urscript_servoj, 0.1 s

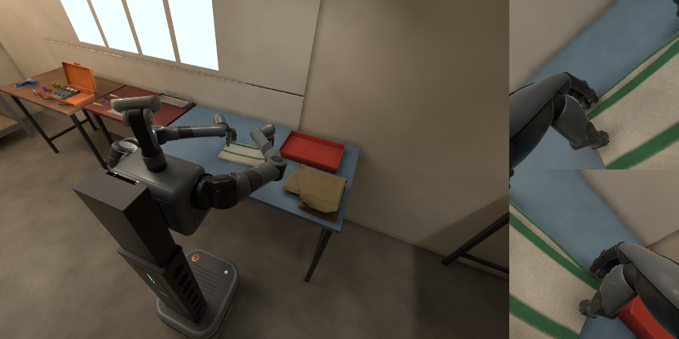R joints 65 36 -68 64 58 -54 37, 744 -132 41, -10 -2 -99, 98 18 -11, 53, tips 17 13 123, 27 82 125, 6 82 124, -16 81 121. L joints 62 35 -67 72 48 -62 56, 719 108 38, -11 0 -99, -99 -1 11, 54, tips 17 -12 124, 27 -82 125, 6 -82 125, -16 -81 121. Torso joints 621. Base. Camera -324 -508 965, 66 28 -70, 40 -92 1
servoj([1.1373, 0.6211, -1.1841, 1.1231, 1.0099, -0.9453, 0.6421]) # right
rq_move(115) # right
set_thumb([0.017, 0.013, 0.123]) # right
set_index([0.027, 0.082, 0.125]) # right
set_middle([0.006, 0.082, 0.124]) # right
set_ring([-0.016, 0.081, 0.121]) # right
servoj([1.0882, 0.6150, -1.1677, 1.2573, 0.8293, -1.0802, 0.9719]) # left
rq_move(113) # left
set_thumb([0.017, -0.012, 0.124]) # left
set_index([0.027, -0.082, 0.125]) # left
set_middle([0.006, -0.082, 0.125]) # left
set_ring([-0.016, -0.081, 0.121]) # left
set_torso([0.621])
set_base([0.000, 0.000, 0.0000])

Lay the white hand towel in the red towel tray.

servoj([1.1715, 0.5630, -1.1829, 1.0215, 1.0547, -0.9596, 0.5962]) # right
rq_move(135) # right
set_thumb([0.017, 0.014, 0.123]) # right
set_index([0.027, 0.081, 0.125]) # right
set_middle([0.006, 0.082, 0.125]) # right
set_ring([-0.016, 0.078, 0.121]) # right
servoj([1.1178, 0.5710, -1.1667, 1.1681, 0.8685, -1.0675, 0.9165]) # left
rq_move(138) # left
set_thumb([0.017, -0.015, 0.124]) # left
set_index([0.027, -0.079, 0.125]) # left
set_middle([0.006, -0.079, 0.124]) # left
set_ring([-0.016, -0.078, 0.121]) # left
set_base([0.000, 0.000, -0.0002])
